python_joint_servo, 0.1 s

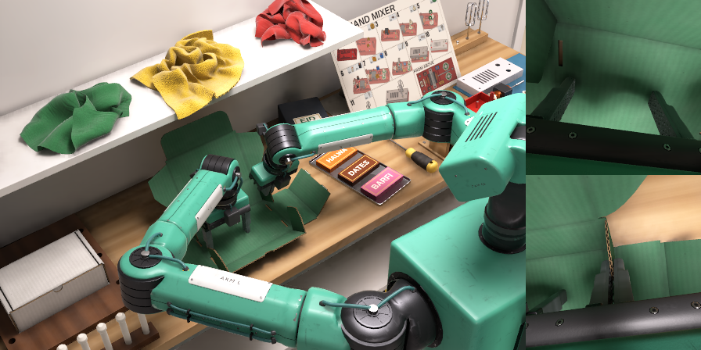R joints 87 4 -89 77 -114 82 -109, 674 98 61, 38 3 -93, 8 -100 0, 3. L joints 92 43 -100 93 -90 81 -127, 628 239 15, 0 0 -100, 5 -100 0, 92. Torso joints 578. Base. Camera -438 685 1211, 67 -35 -66, -51 -86 -6
right.servo_j([1.514, 0.068, -1.553, 1.352, -1.993, 1.437, -1.910])
right.gripper.move(0.003)
left.servo_j([1.599, 0.748, -1.750, 1.628, -1.562, 1.406, -2.214])
left.gripper.move(0.092)
torso.move(0.578)
base.move(0.000, 0.000, 0.000)

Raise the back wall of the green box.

right.servo_j([1.496, 0.082, -1.567, 1.406, -2.009, 1.432, -1.872])
right.gripper.move(0.005)
left.servo_j([1.582, 0.749, -1.756, 1.619, -1.568, 1.387, -2.205])
torso.move(0.577)
